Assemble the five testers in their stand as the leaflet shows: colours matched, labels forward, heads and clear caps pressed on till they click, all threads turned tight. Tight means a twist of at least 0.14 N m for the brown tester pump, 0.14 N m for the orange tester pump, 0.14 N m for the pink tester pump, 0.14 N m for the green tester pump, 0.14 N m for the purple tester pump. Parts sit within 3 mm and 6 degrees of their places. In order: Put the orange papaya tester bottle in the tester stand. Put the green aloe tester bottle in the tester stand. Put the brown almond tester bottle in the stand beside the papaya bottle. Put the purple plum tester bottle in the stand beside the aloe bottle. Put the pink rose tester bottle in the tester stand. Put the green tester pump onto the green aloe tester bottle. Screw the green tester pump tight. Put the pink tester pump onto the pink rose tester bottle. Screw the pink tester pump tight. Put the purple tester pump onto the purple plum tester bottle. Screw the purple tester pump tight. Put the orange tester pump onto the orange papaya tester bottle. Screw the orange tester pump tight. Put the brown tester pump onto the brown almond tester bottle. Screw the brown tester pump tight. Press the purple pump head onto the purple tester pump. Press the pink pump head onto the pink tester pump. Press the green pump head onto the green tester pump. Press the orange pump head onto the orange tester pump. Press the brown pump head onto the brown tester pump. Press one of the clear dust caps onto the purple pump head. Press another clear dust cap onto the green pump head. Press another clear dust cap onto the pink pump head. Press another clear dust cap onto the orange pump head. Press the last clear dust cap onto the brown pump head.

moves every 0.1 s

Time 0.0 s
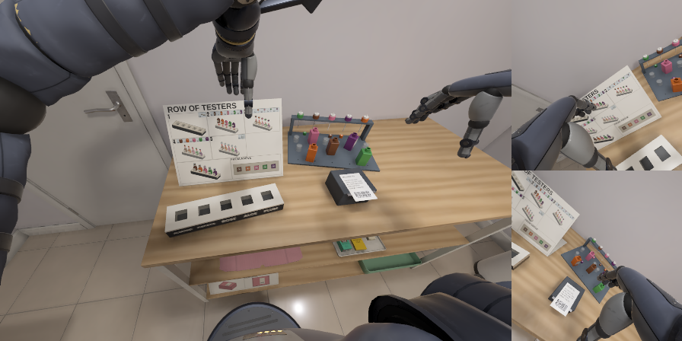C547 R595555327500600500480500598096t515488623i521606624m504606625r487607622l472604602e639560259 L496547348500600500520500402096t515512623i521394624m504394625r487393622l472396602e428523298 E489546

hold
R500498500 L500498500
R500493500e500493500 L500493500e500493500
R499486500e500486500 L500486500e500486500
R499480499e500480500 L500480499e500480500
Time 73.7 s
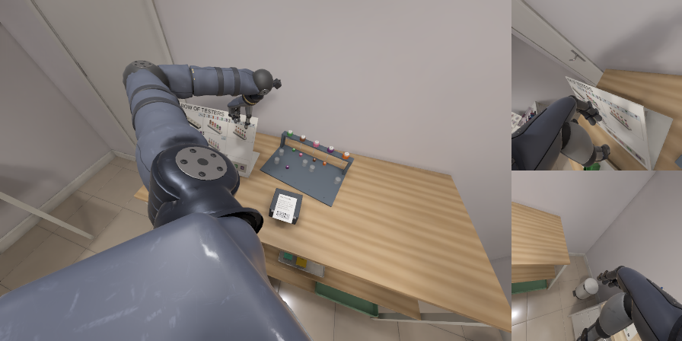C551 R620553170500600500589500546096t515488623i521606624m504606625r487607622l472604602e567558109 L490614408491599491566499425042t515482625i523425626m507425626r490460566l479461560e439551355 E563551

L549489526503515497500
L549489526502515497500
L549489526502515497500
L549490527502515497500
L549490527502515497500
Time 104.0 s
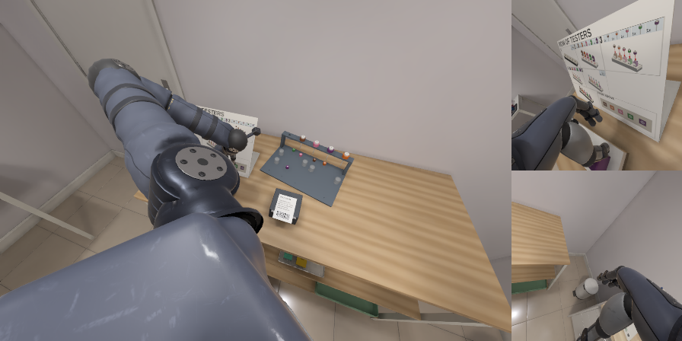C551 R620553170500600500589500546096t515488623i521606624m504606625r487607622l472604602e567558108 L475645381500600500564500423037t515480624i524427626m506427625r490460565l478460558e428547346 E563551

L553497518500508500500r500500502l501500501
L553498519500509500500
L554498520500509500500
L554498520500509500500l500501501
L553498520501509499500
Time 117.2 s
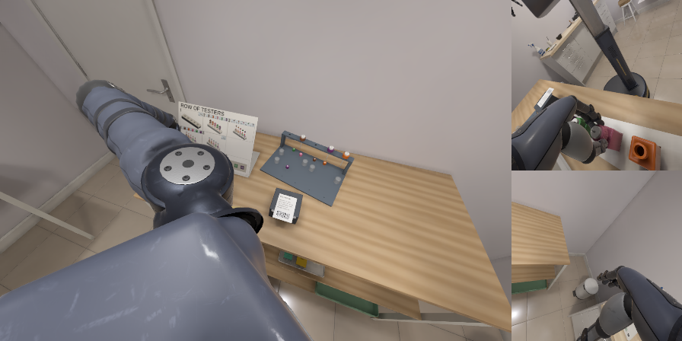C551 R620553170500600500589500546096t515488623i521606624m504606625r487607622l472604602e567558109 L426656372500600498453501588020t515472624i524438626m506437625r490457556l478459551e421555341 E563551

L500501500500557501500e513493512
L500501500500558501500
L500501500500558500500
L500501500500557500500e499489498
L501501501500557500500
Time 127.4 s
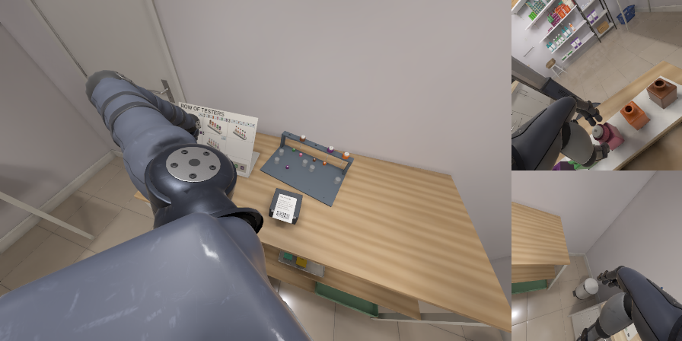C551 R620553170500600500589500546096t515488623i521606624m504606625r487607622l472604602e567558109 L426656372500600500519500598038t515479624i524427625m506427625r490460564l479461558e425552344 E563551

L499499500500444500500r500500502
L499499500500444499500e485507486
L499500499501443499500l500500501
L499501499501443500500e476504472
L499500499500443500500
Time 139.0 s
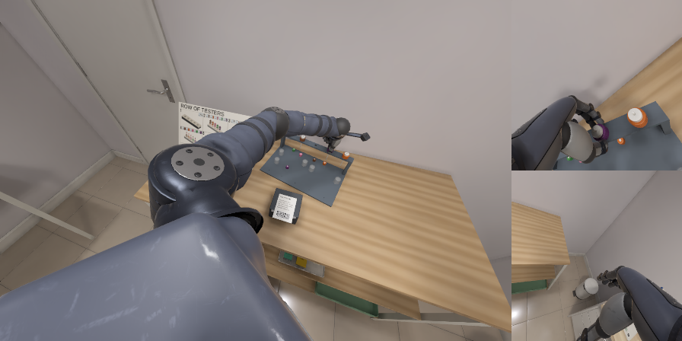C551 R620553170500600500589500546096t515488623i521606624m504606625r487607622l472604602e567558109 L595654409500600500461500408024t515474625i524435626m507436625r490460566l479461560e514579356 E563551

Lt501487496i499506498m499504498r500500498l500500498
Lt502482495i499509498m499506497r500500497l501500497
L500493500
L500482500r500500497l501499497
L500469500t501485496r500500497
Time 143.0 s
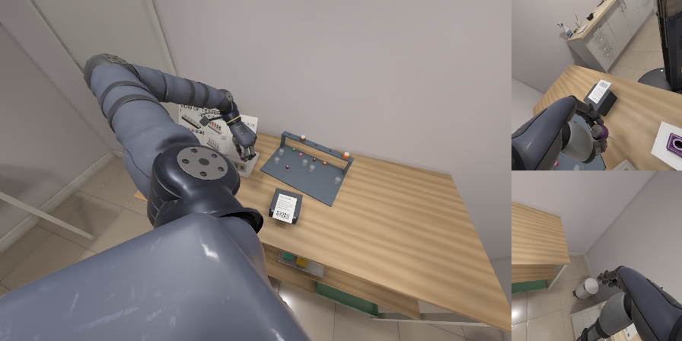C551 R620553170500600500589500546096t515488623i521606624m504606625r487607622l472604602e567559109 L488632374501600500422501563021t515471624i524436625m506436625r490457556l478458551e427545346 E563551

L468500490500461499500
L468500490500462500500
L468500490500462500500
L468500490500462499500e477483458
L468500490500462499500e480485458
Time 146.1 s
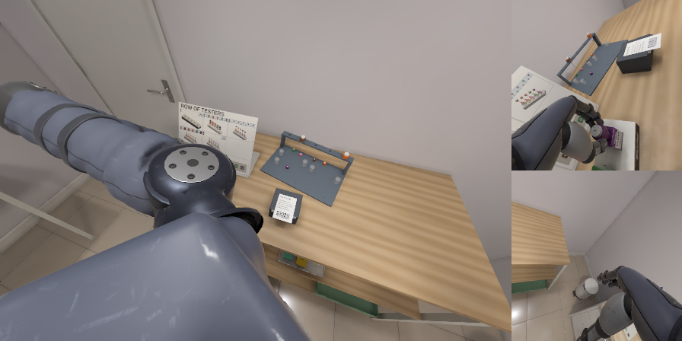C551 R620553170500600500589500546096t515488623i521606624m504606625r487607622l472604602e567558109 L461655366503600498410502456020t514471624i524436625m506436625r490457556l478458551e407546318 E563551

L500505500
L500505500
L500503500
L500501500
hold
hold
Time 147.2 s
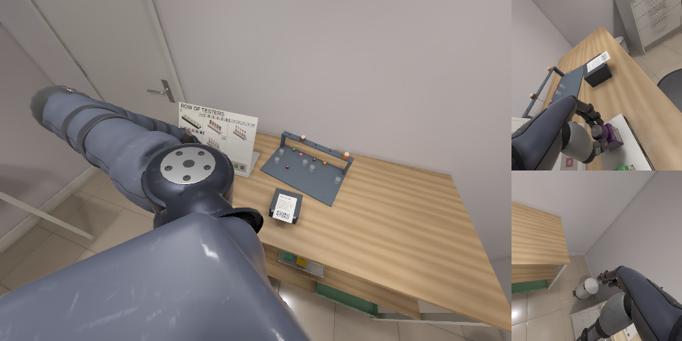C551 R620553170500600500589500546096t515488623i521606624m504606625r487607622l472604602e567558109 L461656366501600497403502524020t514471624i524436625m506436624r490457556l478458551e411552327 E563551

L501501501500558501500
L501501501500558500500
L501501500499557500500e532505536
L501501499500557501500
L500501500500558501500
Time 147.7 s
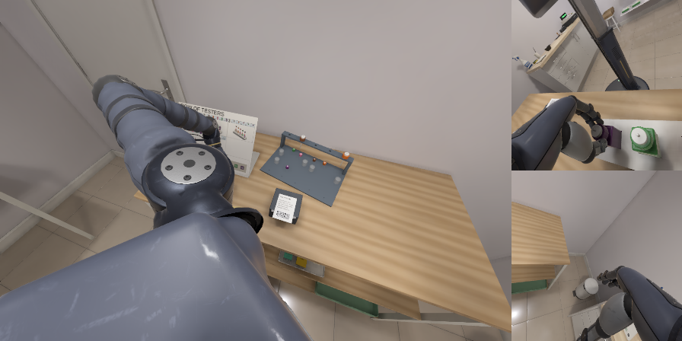C551 R620553170500600500589500546096t515488623i521606624m504606625r487607622l472604602e567558109 L462656366498600498472501596021t514471624i523436625m506436624r490457556l478458551e426554345 E563551

L500501499499558501500e524502521
L500501499499558501500
L500501500500558501500
L500501499500558500500
L500501499500558500500
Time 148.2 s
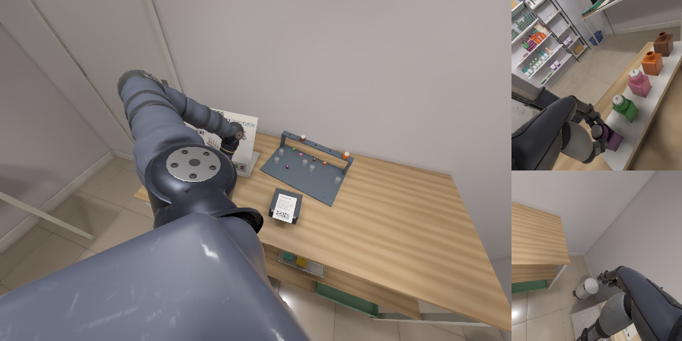C551 R620553170500600500589500546096t515488623i521606624m504606625r487607622l472604602e567558109 L461656365497600501570501572021t514471624i523436625m506436624r490457556l478458551e435555352 E563551

L500501500500558501500e501500502
L500501500500557501500
L500501500500557500500
L500501500500558500500e489495493
L499501500501557500500
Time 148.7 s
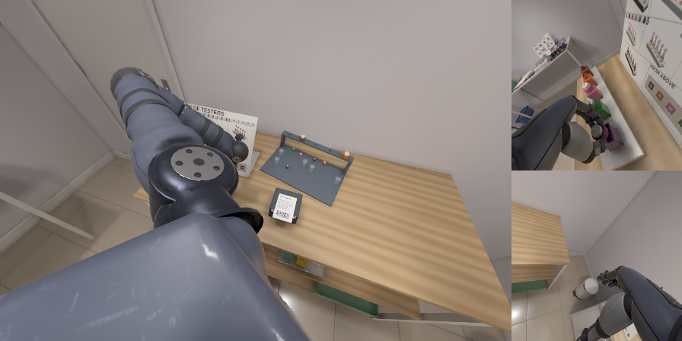C551 R620553170500600500589500546096t515488623i521606624m504606625r487607622l472604602e567558109 L461656366499600503597502475021t514471624i523436625m506436624r490457556l478458551e433553351 E563551

L500501500501554500500
L499501499500547500500
L500501500500529500500
L500500500500511500500
hold
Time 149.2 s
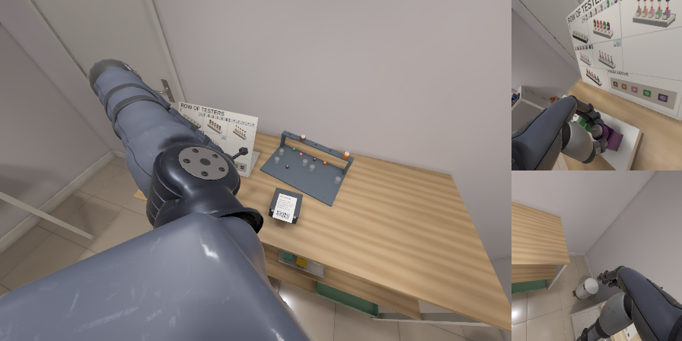C551 R620553170500600500589500546096t515488623i521606624m504606625r487607622l472604602e567558109 L462656365501600503569502428021t514471624i523436625m506436624r490457556l478458551e428547347 E563551

hold
Lt501484496i499509497m500506498
Lt500495499i500503499m500502499
L500499500t500501500i500499500m500499500
L500499500500497500500t500502500i500498500m500498500
L500499500500485500500t500503500i499497500m500497500e503507503
L500499501500470500500t500504500i500496500m500496500
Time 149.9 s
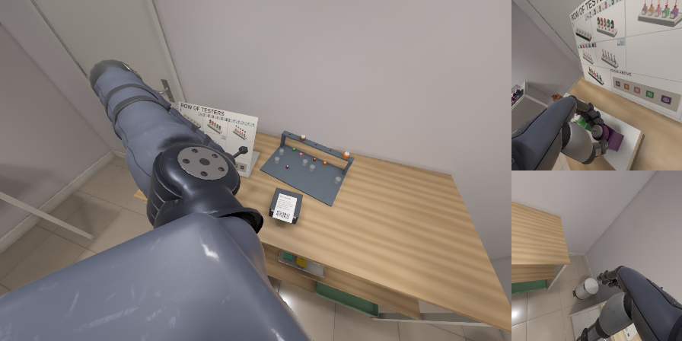C551 R620553170500600500589500546096t515488623i521606624m504606625r487607622l472604602e567558109 L461656365501600503575502434026t514474624i524433625m506434625r490457556l478458551e428549347 E563551

L501500501500456500500t501505500i500494500m500494500r500502504l500501501
L501501501499448500500l501502505
L501500501499444500500r500502507l500501504e511510510
L500499500499443500500r500500504l500501503
L500499500499443500500r500500502l500500502
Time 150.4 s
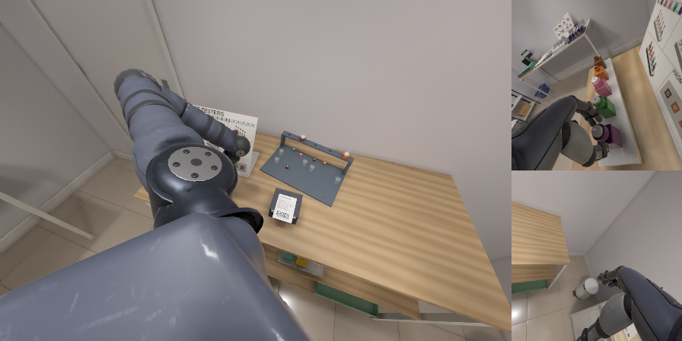C551 R620553170500600500589500546096t515488623i521606624m504606625r487607622l472604602e567558109 L461656365498600502598501521036t515479624i524428625m506428625r490459562l478460555e434554352 E563551

L500500500500442499500r500500502
Re499500500 L500500501500442499500r500500502l501500502e496503497
L500500501500443499500
L499500501500443499500r500500502l500500502
L498500500500443499500l500500502e484498489
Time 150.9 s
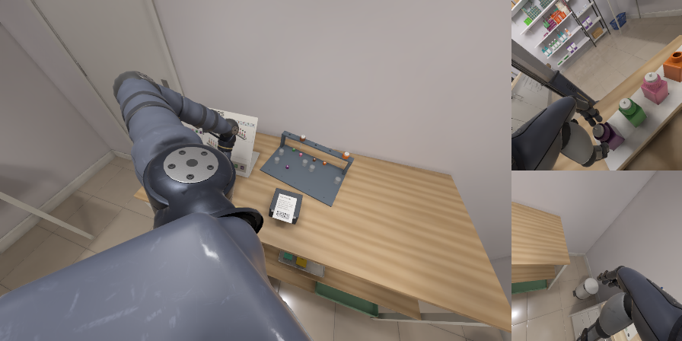C551 R620553170500600500589500546096t515488623i521606624m504606625r487607622l472604602e567558109 L462656365498600500540501592037t515479624i524428625m506428625r490459564l479460558e432555351 E563551

L498500500500443499500e478500484
L498500500500443499500r500501501
L498500500501443499500e470499473
L498500500501443500500
L499500499501443499500e468497463
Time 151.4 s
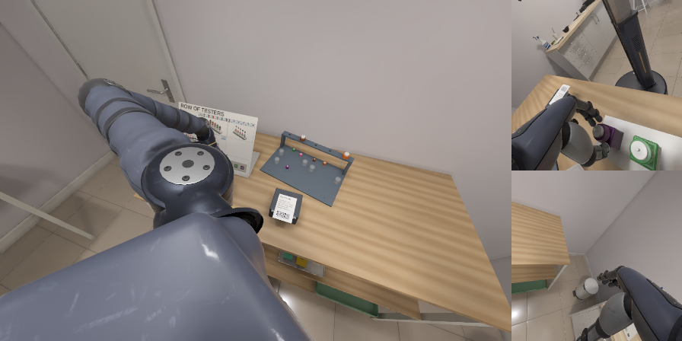C551 R620553170500600500589500546096t515488623i521606624m504606625r487607622l472604602e567558109 L462656366499600499432500574037t515479624i524428625m506428625r490460566l478460559e420554339 E563551

L498500498501443499500
L499500498501443500500e473492460
L499500499501444500500
L499499499501447500500
L499499499501453500500
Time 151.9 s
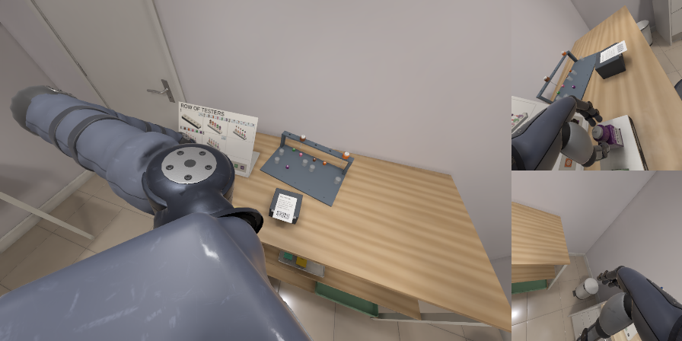C551 R620553170500600500589500546096t515488623i521606624m504606625r487607622l472604602e567558109 L462656366500600499402500481037t515479624i524428625m506428625r490460566l478460559e408549322 E563551

L499500499501471500500
L499500499501489500500
hold
hold
Lt500496500i500504500m500503500
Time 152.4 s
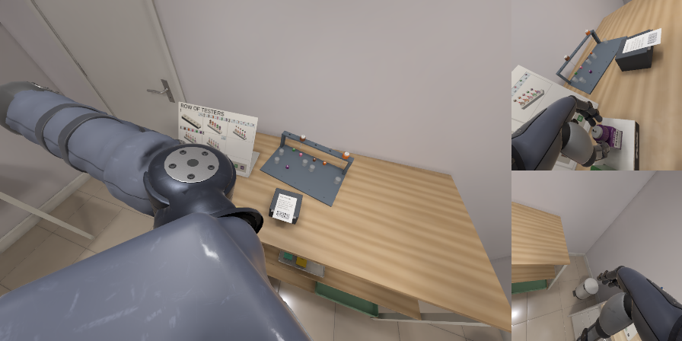C551 R620553170500600500589500546096t515488623i521606624m504606625r487607622l472604602e567558109 L461656365500600500410500456037t515479624i524428625m506428625r490460566l478460559e407546319 E563551

Lt500495500i500505500m500504500
L500500500i500505500
Lt500496500i500505500m500504500
Lt500496500i500505500m500504501
Li500505500
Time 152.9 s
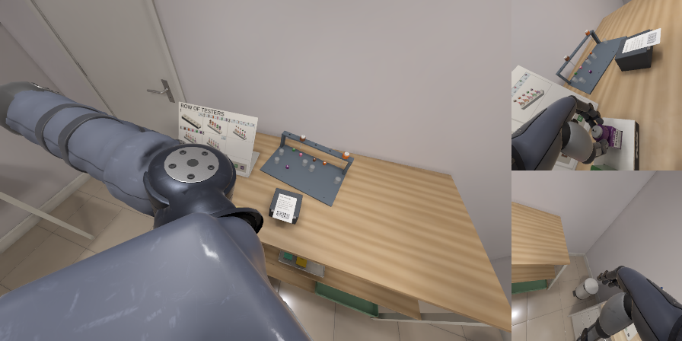C551 R620553170500600500589500546096t515488623i521606624m504606625r487607622l472604602e567558109 L461656366500600500410500456026t515474624i524434625m506433625r490460566l478460559e407546319 E563551

Lt500501500i500501500m500504500
Lt500495499i499503499m500502499
Lt501482495i498509497m500507497r500500498l501500498
Lt503471490i498514496m500512495r500500497
L500500500500503500500t503469488i498515495m499514494l501500497
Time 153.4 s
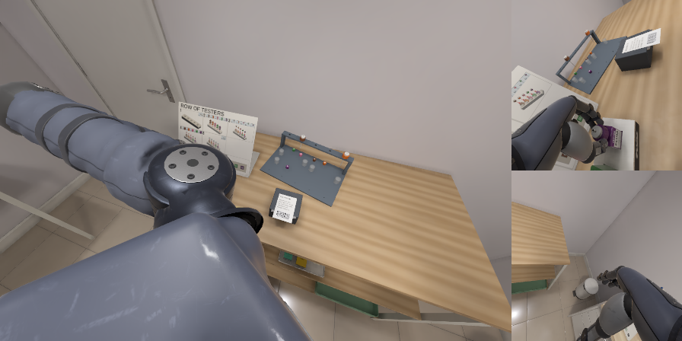C551 R620553170500600500589500546096t515488623i521606624m504606625r487607622l472604602e567558109 L461656366500600500410500456022t515472624i523436625m506435625r490460565l479460558e407546319 E563551

L500501500500515500500i498516494r500500497
L500502500500530501500i497517494m499515494r500500497l500500498e502512507
L500502501500544501500l500500498
L500502501500552500500r500500497l500500498
L500502501499556500500
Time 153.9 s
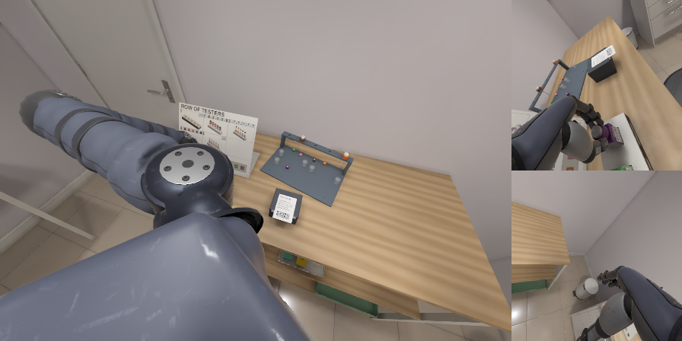C551 R620554170500600500589500546096t515488623i521606624m504606625r487607622l472604602e567559109 L461657366500600501401500514020t516471624i523437625m505436625r490460561l479460555e410553325 E563551

L500502501499557501500m501513494r500499497l500499498e526508539
L500502501500557501500
L501502500500557500500e530504536
L500502500499558501500r500499498l500499498
L500502500499558501500e529502528
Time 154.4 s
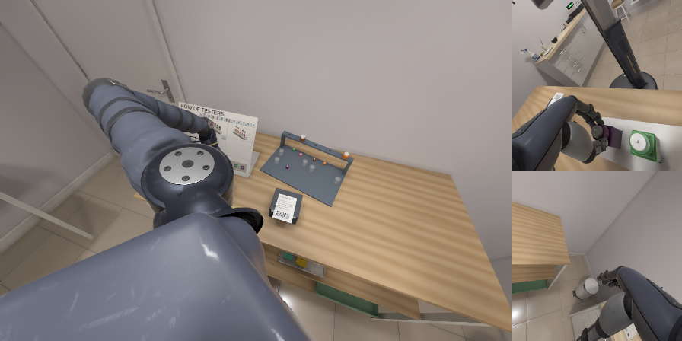C551 R620553170500600500589500546096t515488623i521606624m504606625r487607622l472604602e567558109 L461656366500600501463500593020t516471624i524436625m507436625r490459558l478459552e424555344 E563551

L500502500500557501500
L501502500500557501500t501470488r499499499
L501502500500558501500
L500502500500558500500
L500502500500557500500e506501505
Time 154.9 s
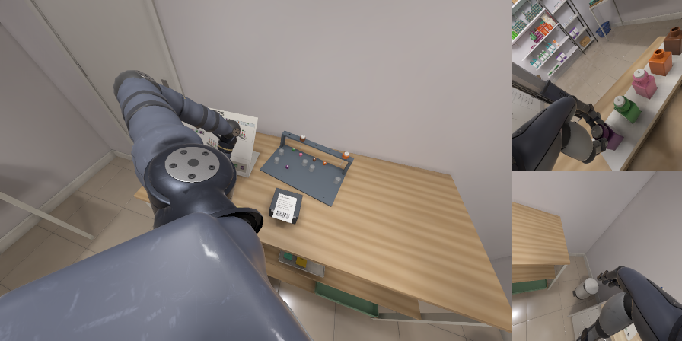C551 R620553170500600500589500546096t515488623i521606624m504606625r487607622l472604602e567558109 L461656366500600500562500578020t516471624i524436625m507436625r490458556l478459551e434554352 E563551

L501502499500557500500
L500502499500557500500
L500502499500558500500e494497497
L500502499500558500500
L501502499500557500500
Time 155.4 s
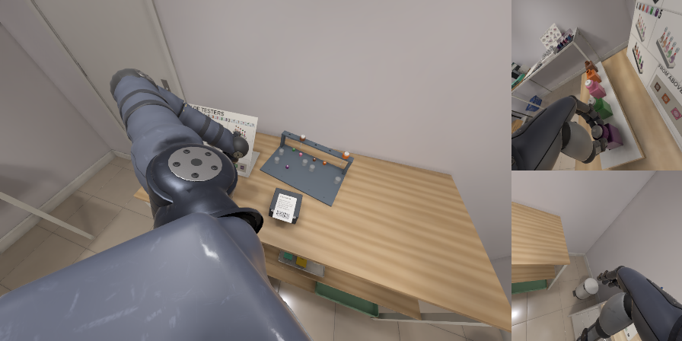C551 R620553170500600500589500546096t515488623i521606624m504606625r487607622l472604602e567558109 L461656366500600500599500485020t515471624i524437625m507436625r490458556l478459551e432553351 E563551

L500502499500554500500e486489489
L500502499500547500500
L500502498500529500500
L500502498500511499500
hold
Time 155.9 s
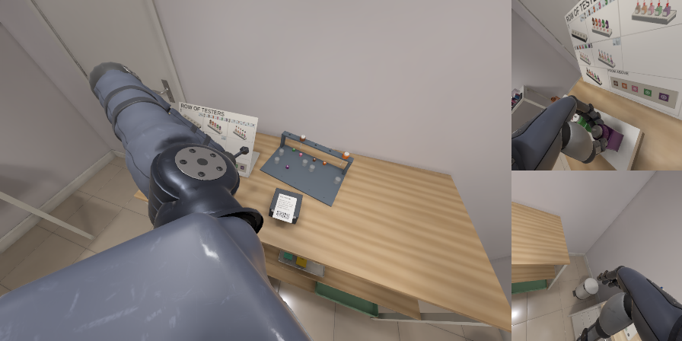C551 R620553170500600500589500546096t515488623i521606624m504606625r487607622l472604602e567558109 L462656366499600501570501428020t515471624i524437625m507436625r490458556l478459551e427549347 E563551

hold
L500501499499500500500t502477492i498512496m499511496r500499500
Lt500492498i499504499m500504499
L500500499t500501500i500499500m500499500r500501500
L500499500500497500500t500502500i500498500m500498500r500501500
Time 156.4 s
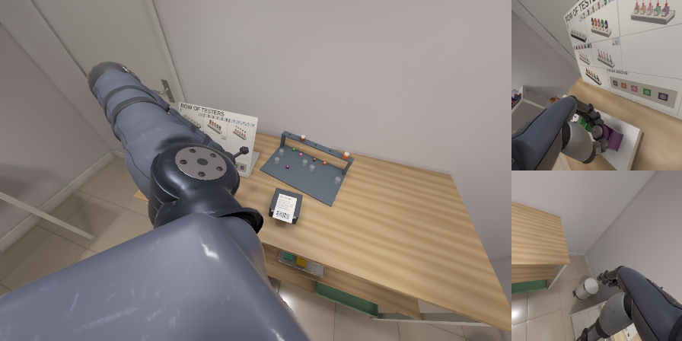C551 R620553170500600500589500546096t515488623i521606624m504606625r487607622l472604602e567558109 L462656366500600500569500428021t515472624i524436625m506435625r490457556l478459551e427548346 E563551

L500500500500485500500t500503500i500497500m500497500
L500500500500470499500t500503500i500496500m500496500
L500500500500456499500t500507500i500492500m500493500r500500503l500500503
L500500500500447500500t500505500i500494500m500495500r500501503l500501503e512513511
L501500500499444500500t500503500r500501507l501502506
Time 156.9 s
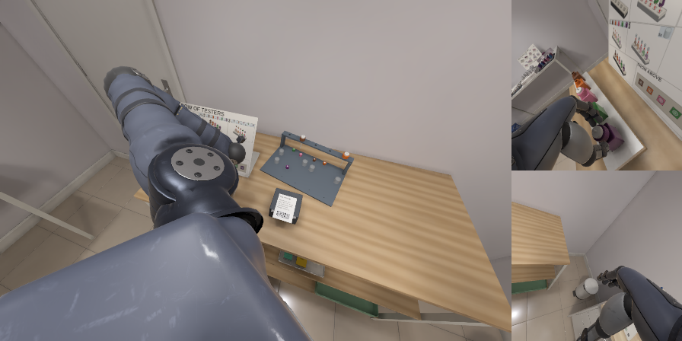C551 R620553170500600500589500546096t515488623i521606624m504606625r487607622l472604602e567558109 L461656366500600501598500480037t515479624i524428626m506428625r490459558l478459553e431553350 E563551

L501500500499443500500
L500500499500443500500l500500503
L500500499500443500500r500500502l500500502e501504502
L499500500500443500500r500500502l500500502
L499500501500443499500r500500502
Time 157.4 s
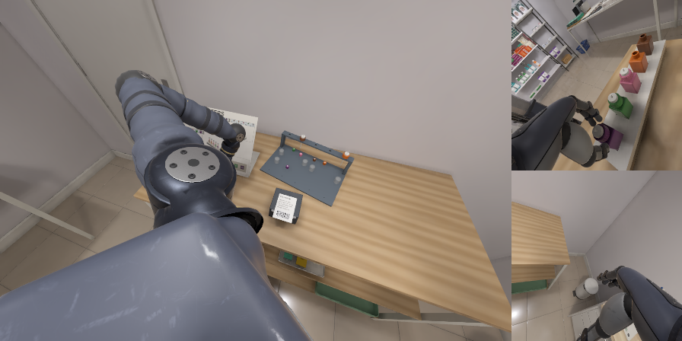C551 R620553170500600500589500546096t515488623i521606624m504606625r487607622l472604602e567558109 L461656365499600501567500575038t515480624i524427626m506427625r490460564l478460558e434555352 E563551

Re499500500 L499500501500443499500e488501491
L499500500500443499500r500500501
L499500500500443499500e478500483
L498501500500443499500
L499501499500443499500e471500474
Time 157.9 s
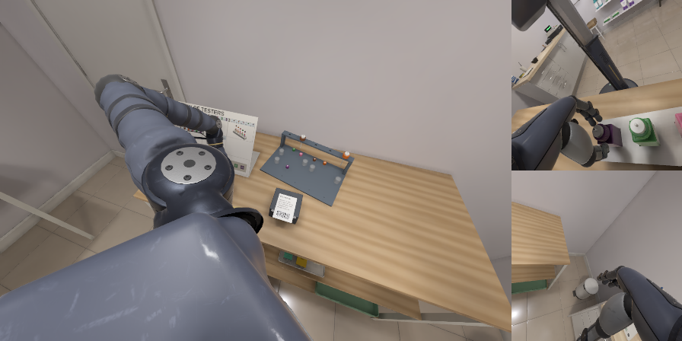C551 R620553170500600500589500546096t515488623i521606624m504606625r487607622l472604602e567558109 L462656366500600500468500595038t515480624i524427626m506427625r490460566l478460559e425554345 E563551

L499500499500443500500
L499500499501443500500e469498464
L498500499501443500500
L499500498501443499500
L499500498501444499500e478490463
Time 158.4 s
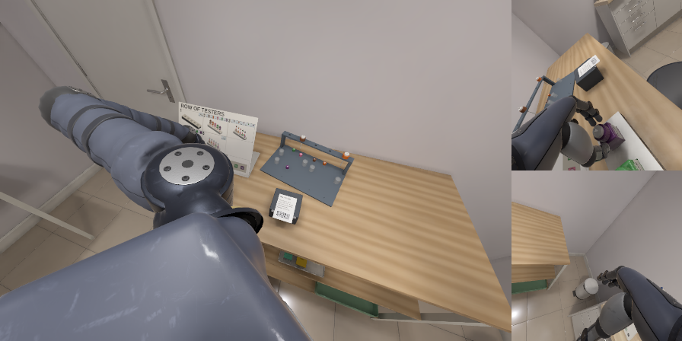C551 R620553170500600500589500546096t515488623i521606624m504606625r487607622l472604602e567558109 L462656366499600500402499520038t515480624i524427626m506427625r490460566l478460559e411552327 E563551

L499500499501447500500
L499500499501453500500
L499500499501471500500
L500500499501489500500
hold
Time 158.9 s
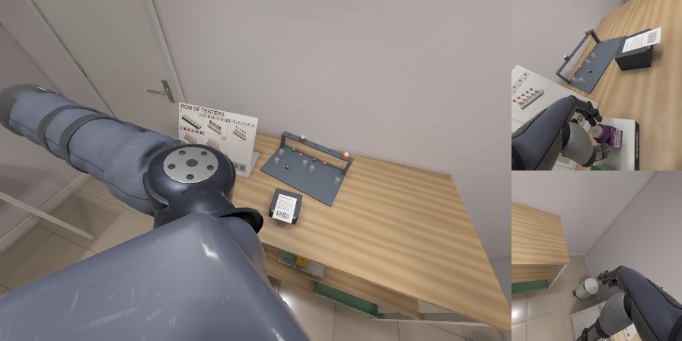C551 R620554170500600500589500546096t515488623i521606624m504606625r487607622l472604602e566558109 L461656366500600500410500456038t515480624i524427626m506427625r490460566l478460559e407547319 E563551

hold
L499500500500501500500
hold
Lt500495500i500506500m500505500
hold
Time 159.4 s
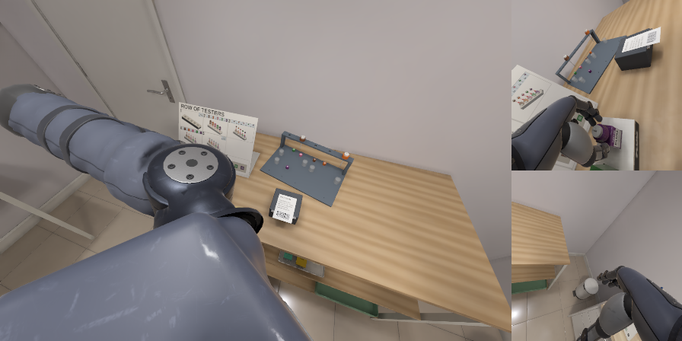C551 R620554170500600500589500546096t515488623i521606624m504606625r487607622l472604602e567558109 L461657366500600500410500456036t515479624i524428626m506428625r490460566l478460559e407547319 E563551

Li500506500m500505500
Lt500496500i500506500m500505500
Lt500497500i500506500m500505500
Lt500496500i500506500m500505500
Lt500495499i499503499m500502499
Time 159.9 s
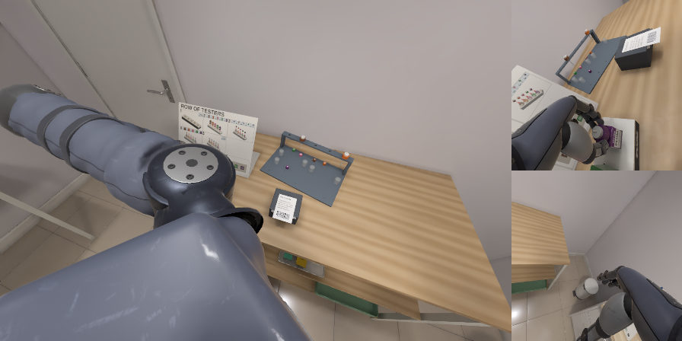C551 R620554170500600500589500546096t515488623i521606624m504606625r487607622l472604602e567558109 L461657366500600500410500456024t515475625i524436626m506435626r490460566l478460559e407547319 E563551

Lt502483495i498508497m499507497r500500498l501500498
Lt503471490i498513495m499511494r500500497
Lt503469488i498515494m499514494l501500497
L500501500500508500500i498516495m500515494r500500497
L500502500500521500500i497516494r500500497l500500498
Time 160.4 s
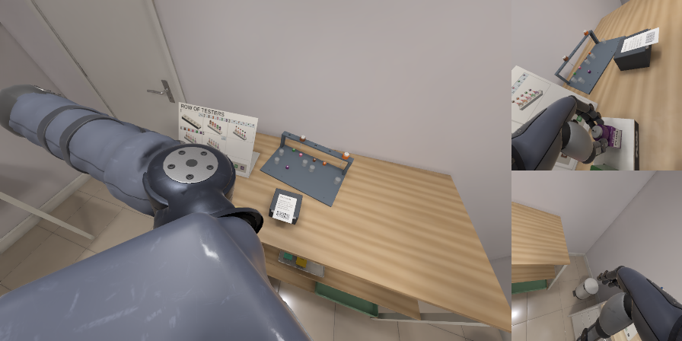C551 R620554170500600500589500546096t515488623i521606624m504606625r487607622l472604602e566558109 L461657366500600500408500460020t515472624i524437625m506436625r490460563l479460556e407548319 E563551

L500502500500535500500l500500498e504515510
L500502501500546500500i497517494r500500497l500500498
L500502501500552500500e514516527
L500502501499554501500r500499497l500499498
L500501501499554501500e525507538
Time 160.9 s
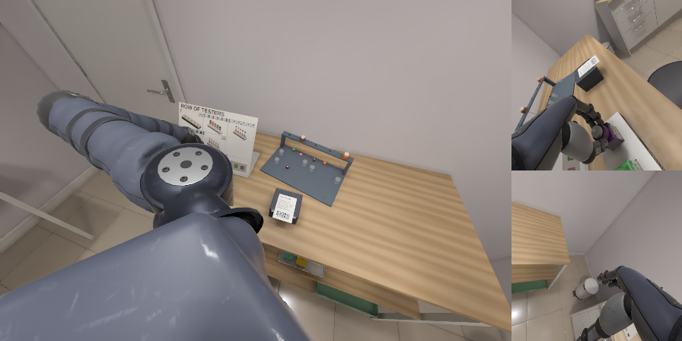C551 R620553170500600500589500546096t515488623i521606624m504606625r487607622l472604602e567558109 L461657366500600501405500530021t515472624i524437625m507436625r490460559l479460554e412555330 E563551

L500501501500554501500
L500501501500554500500r500499498l500499498e529503534
L500502500499555501500
L500502500500555501500
L500502500500554501500r499499499e524502521
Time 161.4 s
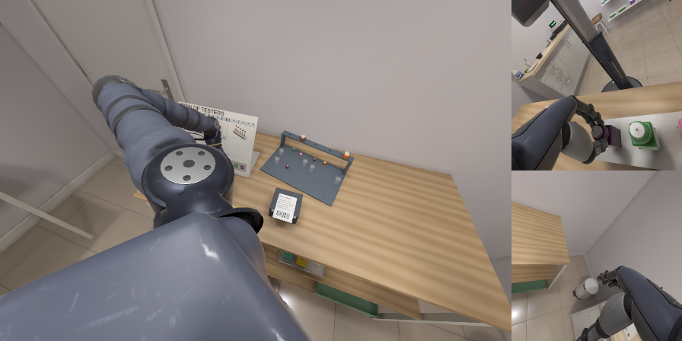C551 R620553170500600500589500546096t515488623i521606624m504606625r487607622l472604602e567558109 L461656366500600500482500598021t515472624i524437625m507436625r490458556l478459551e427554346 E563551

L500501500500554501500
L500501500500554501500
L500502500500554501500
L501502500500554501500
L501501500500554500500
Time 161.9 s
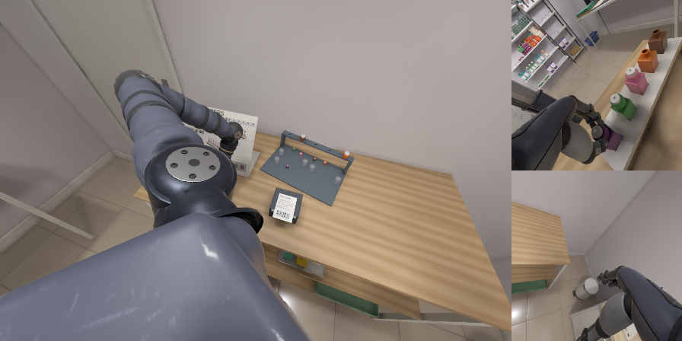C551 R620552170500600500589500546096t515488623i521606624m504606625r487607622l472604602e567558109 L461656366500600500572500569021t515472624i524437625m507436625r490458556l478459551e434554352 E563551

Re499500500 L500501500500554500500e500500500
L500502500500554500500
L500502500500554500500
L500501500500552500500e491495494
L500502499500549500500
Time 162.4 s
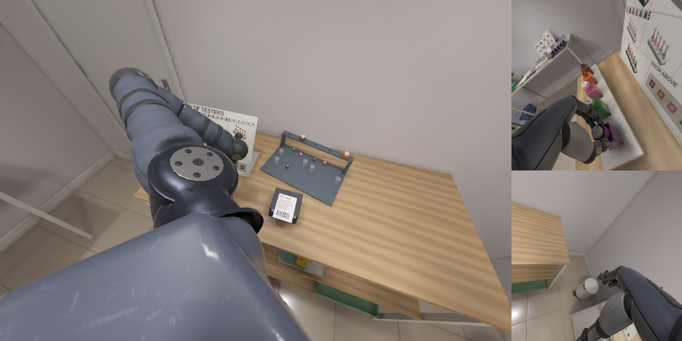C551 R620553170500600500589500546096t515488623i521606624m504606625r487607622l472604602e567558109 L461656366500600500598500478020t519472624i524437625m506437625r489458556l478459551e431553350 E563551

L500502500500540500500
L501501500500528500500t496470488m499511495r500499500
L501501501500517500500e494497495
Lt492471489
hold
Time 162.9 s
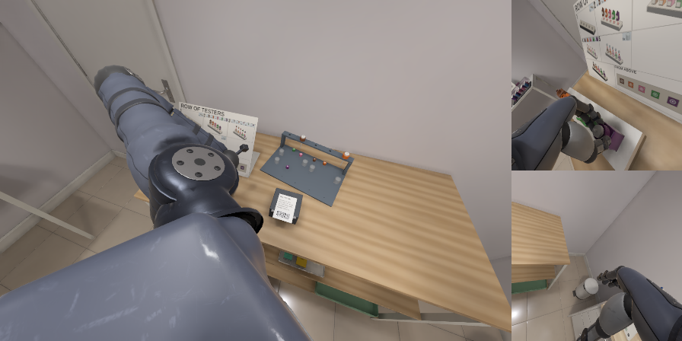C551 R620553170500600500589500546096t515488623i521606624m504606625r487607622l472604602e567558109 L461657365499600500578500437018t523471624i523436626m505439624r490457556l478459551e428550347 E563551

Lt490471489
hold
L501501500500502499500t489472489
L501501500500506499500
L501501500500507500500
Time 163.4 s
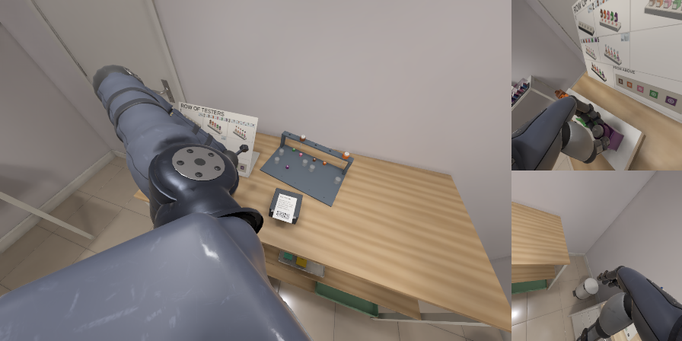C551 R620553170500600500589500546096t515488623i521606624m504606625r487607622l472604602e567558109 L461657365500600500576500435019t519471624i523436626m504439624r490457556l478459551e428550347 E563551

hold
Lt491472488m501511495
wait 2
Lt495485496i499509498m501506498
L500500501t501500500i499500500m499500500
Lt501501500i500499500m500498500
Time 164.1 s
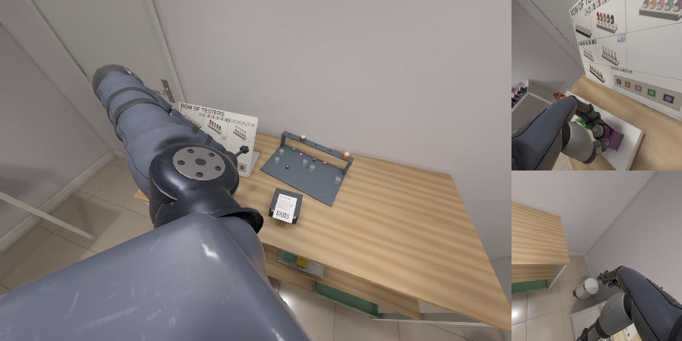C551 R620553170500600500589500546096t515488623i521606624m504606625r487607622l472604602e567558109 L461657365499600500574501433020t517472624i524435626m505438625r490457556l478459551e428550347 E563551

L501498501t501502500i500497500m499497500
L500488500t500503500i500497500m500496500
L502477500500501500500t499507500i500492499m500492500r500501502l500501501
L514473503500505500500t497506500i500494499m501492500r500500504l501503503
L530477506500509500500t497503500m502494500r500501504l501502505e501503501
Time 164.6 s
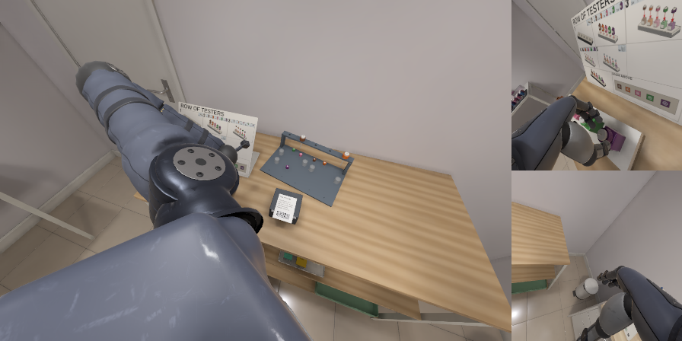C551 R620553170500600500589500546096t515488623i521606624m504606625r487607622l472604602e567558109 L464649366500600500572500430035t518479624i523428625m504430625r490458558l478460552e424547343 E563551

L544486509500513500500i500499500r500502507l501501503e511511512
L552494512500516500500l500500502
L555498513500517500500t499500500i500501500r500501504l500500502
L555499513500517500500r500500502
L554498511500516500500
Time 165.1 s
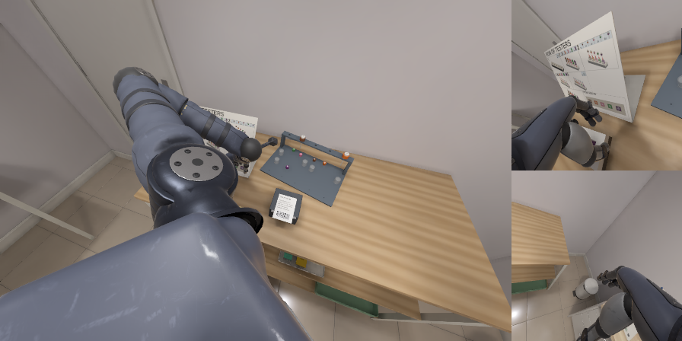C551 R620553170500600500589500546096t515488623i521606624m504606625r487607622l472604602e566558108 L490645372499600500549500413037t515479624i523427625m506427625r490460565l478461557e435554353 E563551

L554497511500516499500r500500501l501500502
L554497511500517499500
L554498512500517500500
L554498512500517500500l500500501
L554498512500517499500l500500501
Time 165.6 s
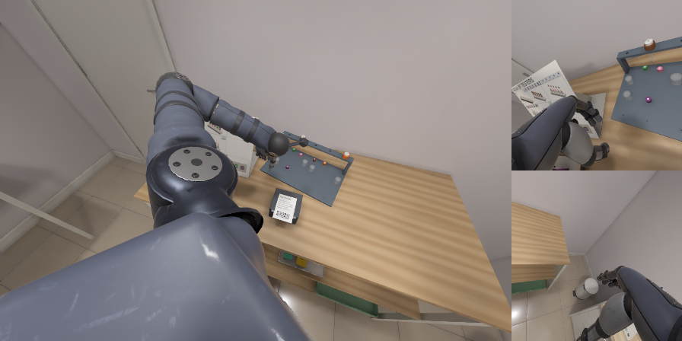C551 R620553170500600500589500546096t515488623i521606624m504606625r487607622l472604602e567558109 L519644378499600499521500402037t515479624i524427625m506427625r490460566l479461559e453560361 E563551

L554497512501516499500e534506510
L554497511501516499500e537503509
L554497511500517500500e535503507
L554497512500517500500
L554498512500517499500
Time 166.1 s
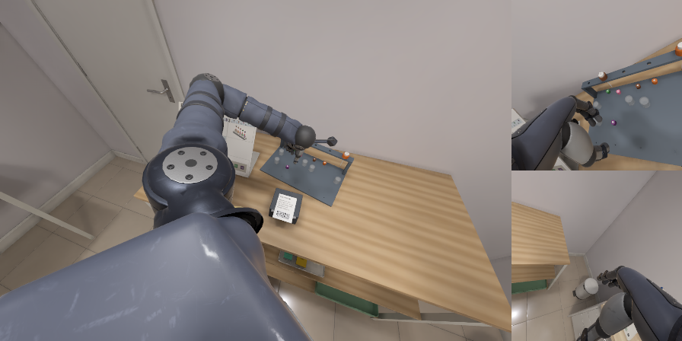C551 R620553170500600500589500546096t515488623i521606624m504606625r487607622l472604602e567558109 L548642385499600500490499400037t515479624i524427625m506427625r490460566l479461559e472562366 E563551

L554497512500517499500
L554497512501516499500
L554497511501516499500
L554498511500517500500
L554498512500517500500
